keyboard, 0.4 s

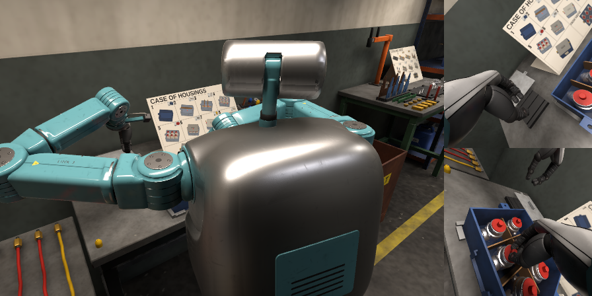R -92 524 795, -2 100 0, -90 -1 44, 4, tips 16 35 124, 21 56 125, 4 53 125. L -314 430 802, 0 100 0, 34 0 -94, 22, tips 15 -28 124, 21 -65 126, 4 -66 126. Base. Camera 1463, 0 47 88, 100 0 0

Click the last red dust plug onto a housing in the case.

R> r17 x4 L> x1
